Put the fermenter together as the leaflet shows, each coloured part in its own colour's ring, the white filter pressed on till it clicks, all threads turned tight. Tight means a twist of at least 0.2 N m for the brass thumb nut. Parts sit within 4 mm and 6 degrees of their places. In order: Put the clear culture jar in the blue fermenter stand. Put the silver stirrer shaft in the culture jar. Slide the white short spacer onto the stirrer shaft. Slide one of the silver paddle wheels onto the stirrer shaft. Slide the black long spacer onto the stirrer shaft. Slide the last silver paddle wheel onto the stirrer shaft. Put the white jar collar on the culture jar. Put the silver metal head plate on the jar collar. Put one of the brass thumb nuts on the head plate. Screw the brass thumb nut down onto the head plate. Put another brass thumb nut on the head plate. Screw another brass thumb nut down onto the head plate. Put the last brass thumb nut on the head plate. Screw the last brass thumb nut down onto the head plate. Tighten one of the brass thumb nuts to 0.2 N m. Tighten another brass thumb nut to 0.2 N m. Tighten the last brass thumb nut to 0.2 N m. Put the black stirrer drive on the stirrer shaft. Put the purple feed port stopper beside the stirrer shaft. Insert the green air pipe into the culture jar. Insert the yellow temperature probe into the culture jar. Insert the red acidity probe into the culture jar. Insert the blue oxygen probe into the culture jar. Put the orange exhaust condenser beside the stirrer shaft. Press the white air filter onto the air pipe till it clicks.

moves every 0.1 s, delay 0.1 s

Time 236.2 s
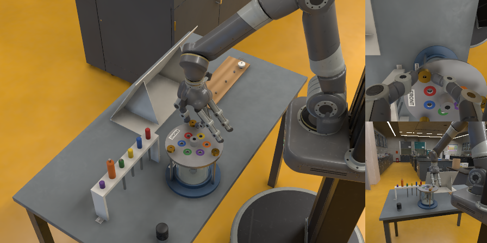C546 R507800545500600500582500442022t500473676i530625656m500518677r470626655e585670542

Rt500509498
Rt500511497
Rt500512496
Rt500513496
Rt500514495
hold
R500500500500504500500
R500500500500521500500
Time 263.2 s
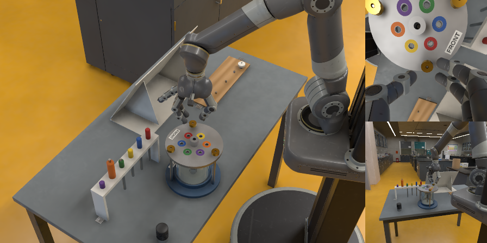C546 R508795548500600500402500522033t500470676i530527678m500527678r470625657e588669537

R499510502
R499514501
R500516500
R501510500
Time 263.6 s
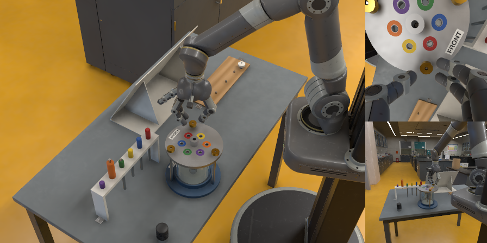C546 R507798548500600500403500522033t500470676i530527678m500527678r470625657e585670537

R500503500
hold
hold
Rt500505500i500495500m500494500
hold
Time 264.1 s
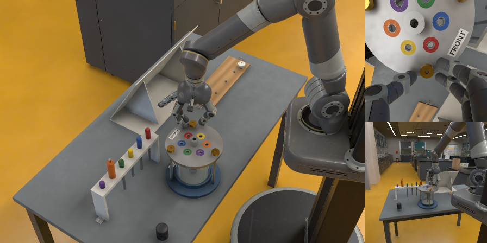C546 R507801548500600500403500522033t500470676i530527678m500527678r470625657e584670537

Rt500505500i500495500m500494500
Rt500505500i500494500m500494500
Rt500505500i500495500m500494500
Rt500505500i500494500m500499500
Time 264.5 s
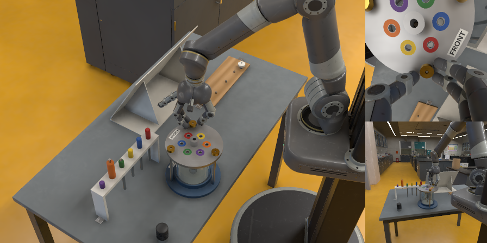C546 R507801548500600500403500522021t500476676i530521678m500521679r470625657e584670537

Rt500505500i500494500m500500499
Rt500500499i500494500
Ri500494499
Rt500507498i500496498m500494498r500499501
